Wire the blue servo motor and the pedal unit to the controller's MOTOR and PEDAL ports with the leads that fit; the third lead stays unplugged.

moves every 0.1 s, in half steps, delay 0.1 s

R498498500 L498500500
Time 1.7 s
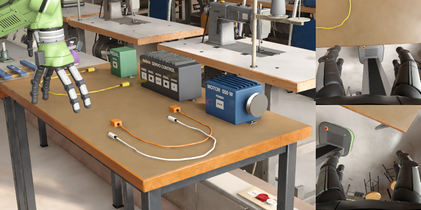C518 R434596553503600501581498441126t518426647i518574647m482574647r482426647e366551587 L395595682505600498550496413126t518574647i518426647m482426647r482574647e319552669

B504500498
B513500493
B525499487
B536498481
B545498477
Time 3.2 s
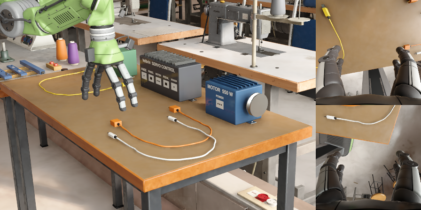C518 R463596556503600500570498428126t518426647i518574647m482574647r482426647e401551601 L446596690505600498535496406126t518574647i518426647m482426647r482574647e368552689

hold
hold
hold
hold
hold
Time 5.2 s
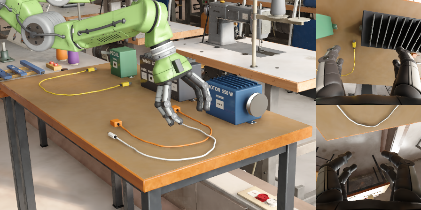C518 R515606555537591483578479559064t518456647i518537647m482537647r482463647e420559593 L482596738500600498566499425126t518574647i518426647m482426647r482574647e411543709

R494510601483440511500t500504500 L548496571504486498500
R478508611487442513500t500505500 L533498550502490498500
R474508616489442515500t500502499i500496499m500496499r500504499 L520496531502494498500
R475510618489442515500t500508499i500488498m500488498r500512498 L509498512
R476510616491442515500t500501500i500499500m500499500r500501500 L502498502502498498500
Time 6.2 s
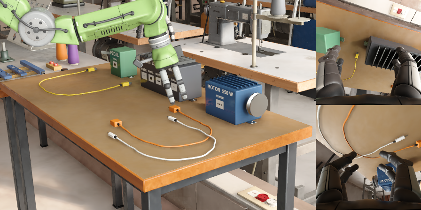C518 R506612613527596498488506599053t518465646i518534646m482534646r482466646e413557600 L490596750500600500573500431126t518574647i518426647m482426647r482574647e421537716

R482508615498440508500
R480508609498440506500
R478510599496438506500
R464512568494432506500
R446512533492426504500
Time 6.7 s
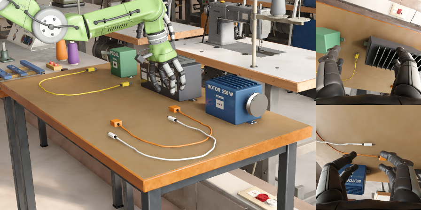C518 R499615643518598506430508571053t518465646i518535646m482535646r482465646e418556605 L490596750500600500573500431126t518574647i518426647m482426647r482574647e421538716

R426516494488420505500 L496498498
R414516465486414507500
R407518451484410507500
R407520447486410509500
R411524451488414509500
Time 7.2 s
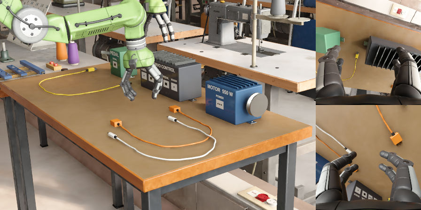C518 R476620635508600504400508498053t518465646i518535646m482535646r482465646e403554598 L490596750500600500573500431126t518574647i518426647m482426647r482574647e420538716

R420528458490422509500e446506473
R434530468492436508500e459522478 Le502496500
R451530477494454506500
R473524485496474504500
R488520493498490502500
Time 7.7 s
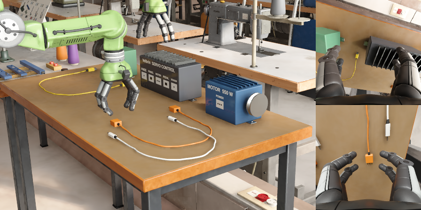C518 R461628628501600500415501448053t518465646i518535646m482535646r482465646e392556593 L490596750500600500573500431126t518574647i518426647m482426647r482574647e421537716

hold
R498502500500500500500
hold
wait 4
R498498498 L496498498
hold
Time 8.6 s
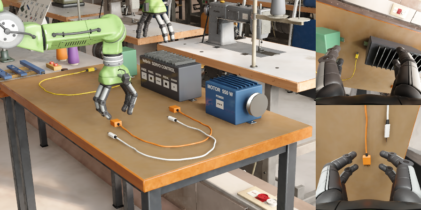C518 R461629628500600500415500447053t518465646i518535646m482535646r482465646e392557592 L490596750500600500573500431126t518574647i518426647m482426647r482574647e420537716

hold
hold
R502510498t500505500i500495500m500495500r500505500
R506522496
R508532496t500505500r500505500
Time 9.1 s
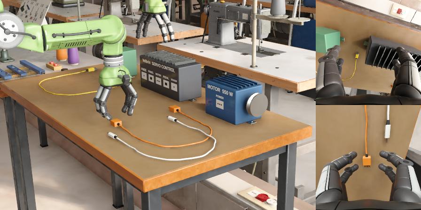C518 R461631627500600500415500447047t518469646i518532646m482532646r482468646e393558593 L490596750500600500573500431126t518574647i518426647m482426647r482574647e420537716

R508536498t500505500i500495500m500495500r500505500
R504530498t500505500i500495500m500495500r500505500
R500518498t500505500r500505500
R498508498t500505500i500495500m500495500r500505500
Rt500505500i500496500m500496500r500505500
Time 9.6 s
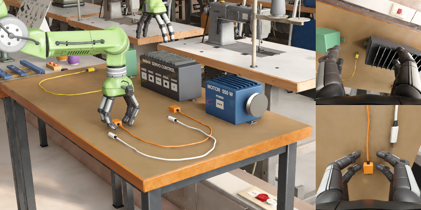C518 R463638627500600500415500447033t518476646i518526646m482526646r482475646e394560594 L490596750500600500573500431126t518574647i518426647m482426647r482574647e420537716

R498500498t500505500i500496500m500496500r500505500
Rt500505500i500496500m500496500r500505500
Rt500504500i500496500m500496500r500505500
Rt500504500i500496500m500496500r500505500
Rt500504500i500496500m500496500r500502500
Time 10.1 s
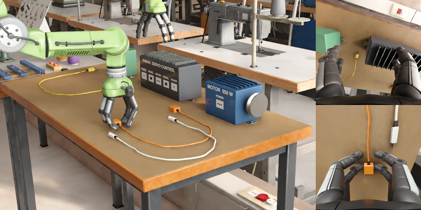C518 R463638627500600500415500447020t518483646i518520646m482521647r482481647e394560594 L490596750500600500573500431126t518574647i518426647m482426647r482574647e420537716

Rt500504500i500496500m500501500r500499500
Rt500504500i500496500m500501500
Rt500504500i500496500
Rt500504500i500496500
Rt500504500i500496500r500501500
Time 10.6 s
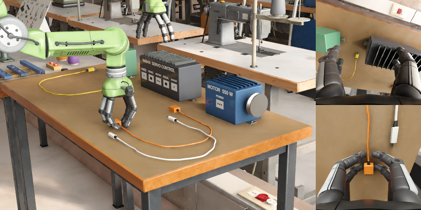C518 R463638627500600500415500447008t518490646i518514646m482521647r482480647e394560594 L490596750500600500573500431126t518574647i518426647m482426647r482574647e420537716

Rt500504500i500496500
Rt500504500i500496500
Rt500504500i500496500
Rt500504500i500495500
Rt500505500i500495500
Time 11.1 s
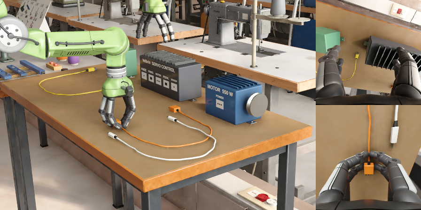C518 R463638627500600500415500447000t518494647i518510647m482522647r482480647e394560594 L490596750500600500573500431126t518574647i518426647m482426647r482574647e420537716

Rt500505500i500494500
Rt500505499i500493499
Ri500492499
Rt500508496i500489495m500492498r500508498
Rt500518490i500475486m500477491r500523491
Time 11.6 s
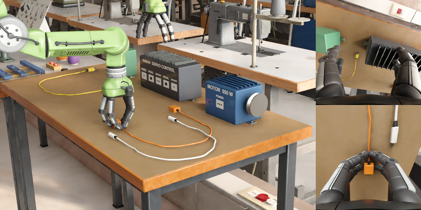C518 R463638627500600500415500447000t518496648i518507649m482521647r482481647e394560594 L490596750500600500573500431126t518574647i518426647m482426647r482574647e420537716

Rt500527483i500464474m500465482r500535481
Rt500528481i500461471m500463479r500537478
hold
Rm500464480r500536479
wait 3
R498490500
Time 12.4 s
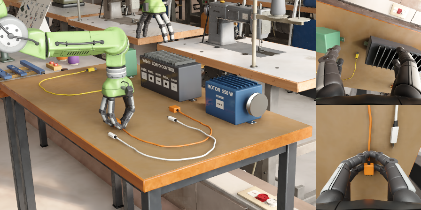C518 R463638627500600500415500447000t518498647i518507648m482519646r482483646e394560594 L490596750500600500573500431126t518574647i518426647m482426647r482574647e420537716

R498480500
R500466500
R500456498t500527482
R498462498
R498474500
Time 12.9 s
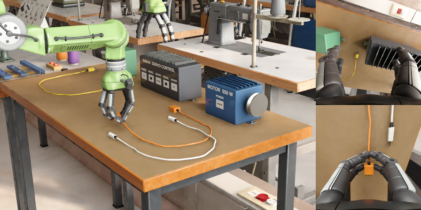C518 R463631627500600500415500447000t519498647i518507648m482519646r482483646e393558593 L490596750500600500573500431126t518574647i518426647m482426647r482574647e420537716

R500486500
hold
hold
hold
R498494508502506498500 L494496502504500496500
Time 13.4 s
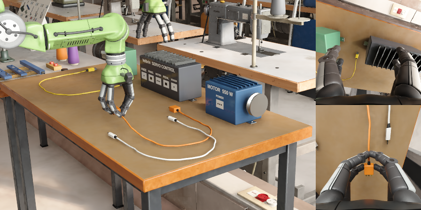C518 R463628627500600500415500447000t519498647i518507648m482519646r482483646e393557593 L490596750500600500573500431126t518574647i518426647m482426647r482574647e420537716

R499490518506514496500 L488496507507498490500
R500482534511524489500 L479496515511496481500
R501474550517536485500 L471496522515494473500
R504470566521544485500 L463494526520490465500
R504472576525550487500 L462494530522490461500
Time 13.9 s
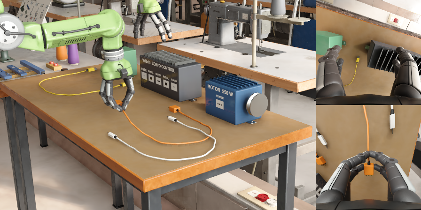C518 R464624636510599508406512468000t519498647i518507648m482519646r482483646e391558591 L486595754517598510575494434126t518574647i518426647m482426647r482574647e406549711

R507478584528556492500 L464496530520492463500
R507486588528556498500 L469496524516492467500
R511494592526556503500 L479498517513494475500
R511500596525558509500 L487500511509498485500
R511502596521556515500 L492500506504498494500
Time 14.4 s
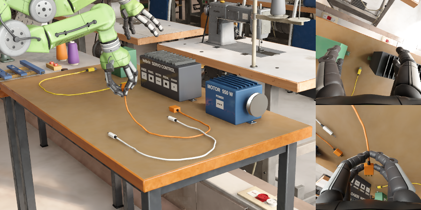C518 R466620660522595522404517522000t519498646i518507648m482519646r482483646e399564593 L479593761542587526576482437126t518574647i518426647m482426647r482574647e389560705

R511504592513552519500
R511508588499550524500
R511510584490548529500
R510510580482546531500
R514510575476542531500
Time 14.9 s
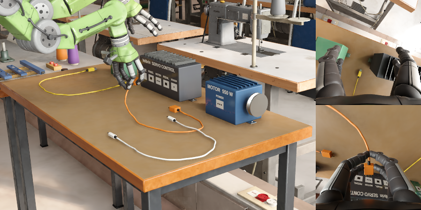C518 R469622682513598517421500562000t519498646i518507648m482519646r482483646e413564611 L478594762544586527576481437126t518574647i518426647m482426647r482574647e389561705

R522510567477534525500
R527510559483524517500
R529510544490514509500
R530508530496508504500
R523506517
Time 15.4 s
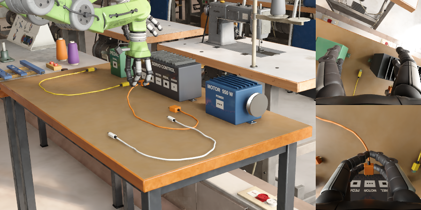C518 R476627700494600496443500582000t519498646i518507648m482519646r482483646e435553641 L479594762543586527576481437126t518574647i518426647m482426647r482574647e388561704

R514502507
R506500502
hold
hold
hold
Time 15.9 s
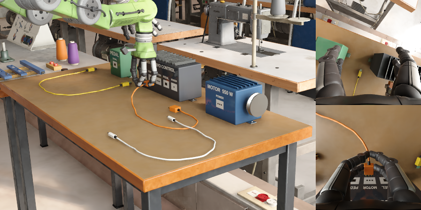C518 R479628702494600497443499582000t519498646i518507648m482519646r482483646e437552642 L478594762544586527576481437126t518574647i518426647m482426647r482574647e388561704

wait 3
L500498496
hold
L500498496
hold
hold
R502498500
R506498504
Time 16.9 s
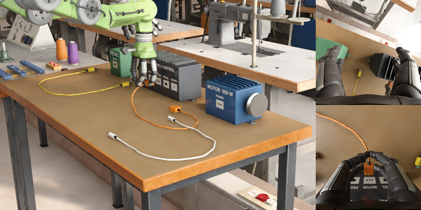C518 R479628702494600497443499582000t519498646i518507648m482519646r482483646e437552643 L479594762544586527576481437126t518574647i518426647m482426647r482574647e388561704

R510498507498500500500
R510498507498498500500
R512498507
R512498505
R508498506
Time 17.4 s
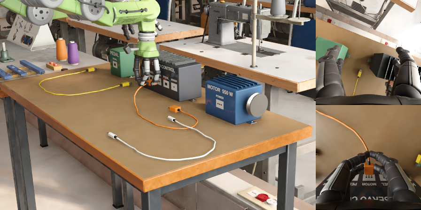C518 R482628704494600496442500582000t519498646i518507648m482519646r482483646e440548647 L479594762544586527576481437126t518574647i518426647m482426647r482574647e388561704

R506498502
hold
R504496500
hold
L500498498
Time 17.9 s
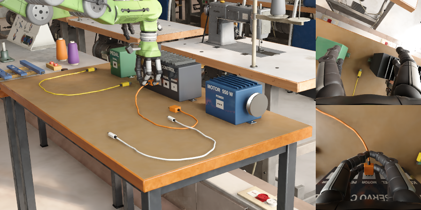C518 R483628705494600496442500582000t519498646i518507648m482519646r482483646e441548647 L478594762544586527576481437126t518574647i518426647m482426647r482574647e389561704

hold
R506496502
R508496504
R514496507
R517496509
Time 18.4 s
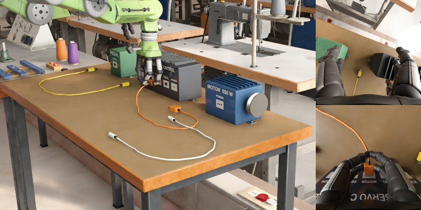C518 R483628705493600495442500582000t519498646i518507648m482519646r482483646e442546649 L478593761544586527576481437126t518574647i518426647m482426647r482574647e389561704

R519492511
R521492511
hold
Rr500536480
R508496502
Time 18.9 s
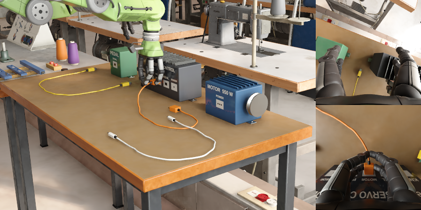C518 R484628706493600495443500582000t519498646i518507648m482519646r482484646e444544650 L478593761544586527576481437126t518574647i518426647m482426647r482574647e389560705

R504496500
R500498496
R496498494
hold
hold
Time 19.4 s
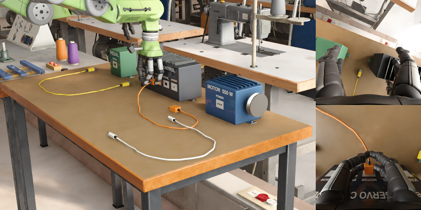C518 R484628706494600496442500582000t518498646i518507648m482519646r482484646e442547648 L479594762543586527576481437126t518574647i518426647m482426647r482574647e389561705

hold
Rt500523485i500465475m500467483r500532482
Rt500505494i500484488m500481492r500517492
R500498498t500485499i500508497m500499499r500499499
Rt500483500i500517499m500506501r500492501
Rt500480502m500506501r500491501
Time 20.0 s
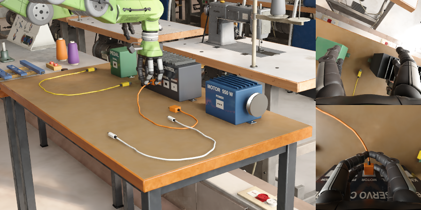C518 R484628706494600496442500582001t518491645i518508644m482520646r482482646e442546649 L479594762544586527576481437126t518574647i518426647m482426647r482574647e388561704

Ri500513502m500506501r500492501
Rm500503501r500497501
Rt500498500m500501500
R500496498m500499500r500501500
R498494498
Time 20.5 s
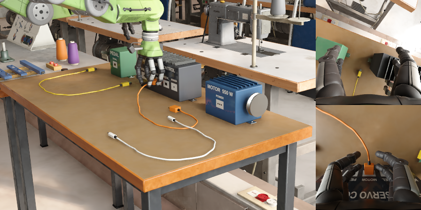C518 R484627706494600496442500582033t518475647i518525647m482526647r482474647e442546649 L479594762544586527576481437126t518574647i518426647m482426647r482574647e388561704

R498494496
hold
hold
hold
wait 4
R496490494t500495500i500506500m500505500r500495500
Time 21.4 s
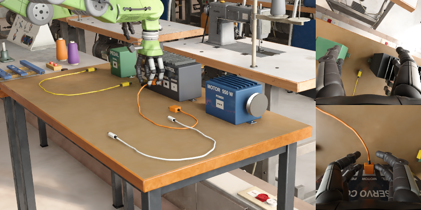C518 R484627706494600496442500582033t518475647i518525647m482525647r482475647e442546648 L479594762544586527576481437126t518574647i518426647m482426647r482574647e388561704

R494482492t500490500i500510500m500510500r500490500
R493474486504496498500
R493470480508492494500i500506500
R496470470513484487500
R504474462517476481500
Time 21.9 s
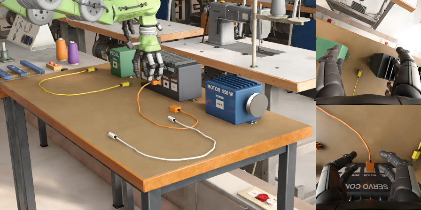C518 R483620702500600502437498578053t518465647i518534647m482535647r482465647e436551640 L479594762544586527576481437126t518574647i518426647m482426647r482574647e388561704

R510482455523468473500
R515490451526462466500
R519494449522458463500
R523494449518458461500
R527494448510456463500
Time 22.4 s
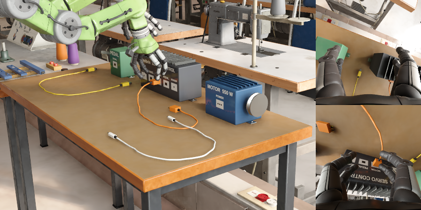C518 R488617690524594526415508552053t518465647i518535647m482535647r482465647e421563617 L479593761544586527576481437126t518574647i518426647m482426647r482574647e389561705

R529496446500454468500
R531496442488452473500
R533498440481450475500
R535498442477450477500
R533498444473450483500
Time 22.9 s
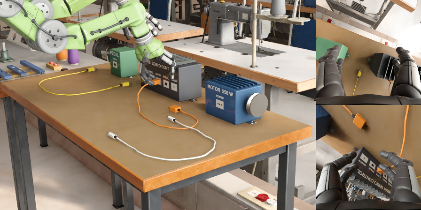C518 R498616676534589530406533507053t518465647i518535647m482535647r482465647e416565608 L479594761544586527576481437126t518574647i518426647m482426647r482574647e389561705

R531502448469450492500
R531510452468452502500
R532516458467456512500
R530522462465458520500
R528526466467458524500
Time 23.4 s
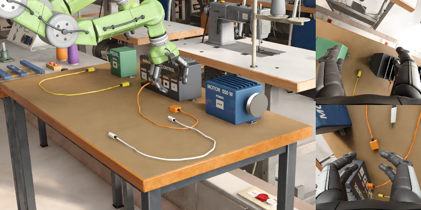C518 R506620663518597515413523457053t518465647i518535647m482535647r482465647e429560613 L479593761544586527576481437126t518574647i518426647m482426647r482574647e389561704

R524528469473462524500
R517528475481470519500
R511528481487480515500
R505524488492488508500
R500516494
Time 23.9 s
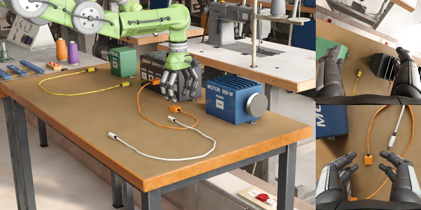C518 R510628657499600501424500435053t518465647i518535647m482535647r482465647e443554620 L479594761544586527576481437126t518574647i518426647m482426647r482574647e388561704

R498508498
R500500500500500498500
hold
hold
hold
hold
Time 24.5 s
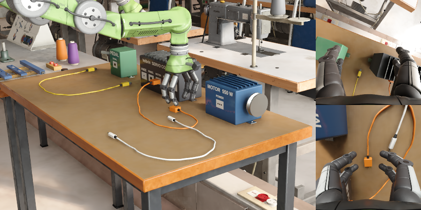C518 R510629657500600500425500434053t518465647i518535647m482535647r482465647e443554620 L479594761544586527576481437126t518574647i518426647m482426647r482574647e388561704

R498510500t500503500i500497500m500497500r500503500
R498520500t500505500i500495500m500495500r500505500
R498530500t500505500i500495500m500495500r500505500
R498534500t500505500i500495500m500495500r500505500
R500530500t500505500i500495500m500494500r500505500
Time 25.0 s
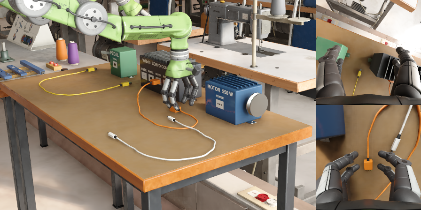C518 R510635657500600500425500434043t518470647i518530647m482530647r482470647e444556621 L479593761544586527576481437126t518574647i518426647m482426647r482574647e388561704

R500520500t500505500i500495500m500494500r500506500
Rt500505500i500495500m500494500r500506500
R496500498t500505500i500495500m500494500r500505500
Rt500505500i500495500m500494500r500506500
Rt500505500i500495500m500494500r500506500
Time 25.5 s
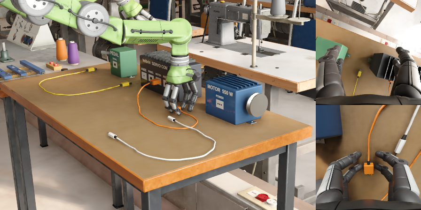C518 R510638657500600500425500434028t518478647i518523647m482521647r482478647e445556621 L479593761544586527576481437126t518574647i518426647m482426647r482574647e388561704

Rt500505500i500495500m500494500r500506500
Rt500505500i500495500m500499500r500501500
Rt500505500i500495500
Rt500505500i500495500r500500499
Rt500505500i500495500m500499499
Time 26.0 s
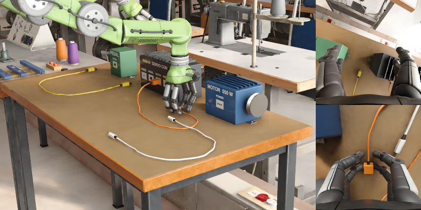C518 R510638657500600500425500434013t518486647i518516647m482520647r482479647e445556621 L479594761544586527576481437126t518574647i518426647m482426647r482574647e388561704

Rt500505500i500495500
Rt500505500i500495500
Rt500505500i500494500
Rt500505500i500494500
Rt500505500i500494500
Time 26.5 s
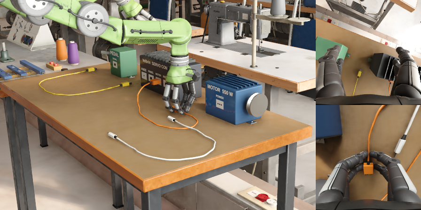C518 R510638657500600500425500434000t518493647i518509647m482520647r482479647e445556621 L479593761544586527576481437126t518574647i518426647m482426647r482574647e388561704

Rt500506500i500493499
Rt500507499i500492499
Rt500507497i500490496m500493498r500507498
Rt500518490i500474486m500477491r500523491
Rt500527483i500462475m500465482r500535483
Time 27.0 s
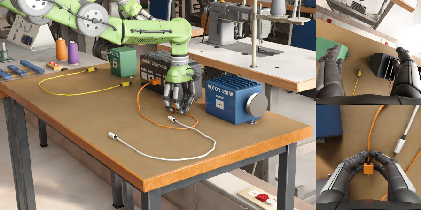C518 R510638657500600500425500434000t518495648i518508648m482518646r482481646e445556621 L479593761544586527576481437126t518574647i518426647m482426647r482574647e389561704

Rt500529481i500459470m500461478r500538479
hold
Ri500462472
hold
hold
R498490498
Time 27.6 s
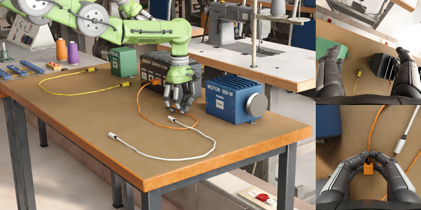C518 R510638657500600500425500434000t518497646i518506648m482517646r482482646e445556621 L479593761544586527576481437126t518574647i518426647m482426647r482574647e388561704

R498480498
R500466500
R498456500
R498460498
R498472498
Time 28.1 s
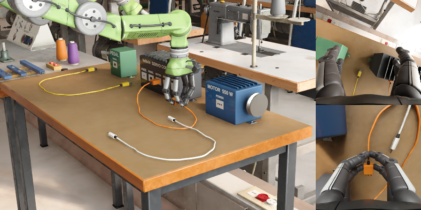C518 R510630657500600501425501434000t518498646i518506648m482517646r482482646e443555620 L479593761544586527576481437126t518574647i518426647m482426647r482574647e388561704

hold
hold
R500498500
hold
hold
